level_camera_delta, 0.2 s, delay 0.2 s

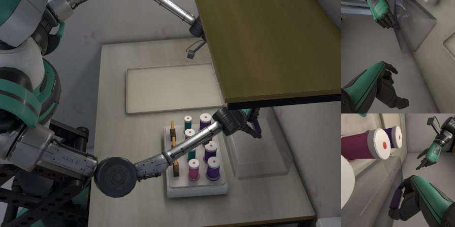R 248 845 766, 70 71 7, -10 0 100, 39, tips 15 8 124, 15 80 125, 6 44 74, -10 40 66, -22 39 60. L 255 792 1035, 69 64 34, -44 0 90, 53, tips 15 0 124, 15 -93 125, 6 -43 74, -10 -41 66, -21 -39 60. Base. Camera 946, -2 71 70, 100 3 0

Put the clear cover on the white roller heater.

R500496500500500500483t501525497i502478496m500500495r500500495l501500496 L500500500500500500499t500500500i500500500m500500500r500500500l500500500
